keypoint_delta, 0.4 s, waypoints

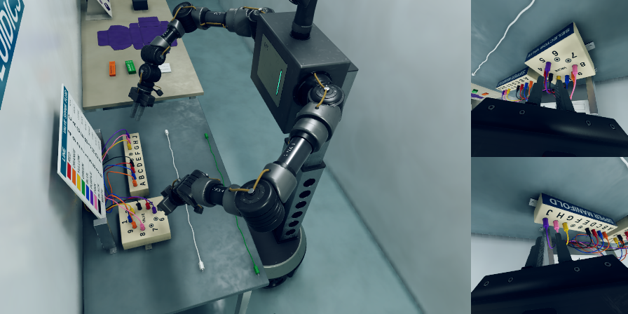R -379 1003 1157, -33 83 -44, 80 1 -59, 23. L -182 1002 687, -47 83 29, -53 -1 -85, 23. Base. Camera 1155, 5 73 68, 100 -8 0

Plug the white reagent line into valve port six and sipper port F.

R495463480561536558573536579 L493463473577537464592536453 B500500500
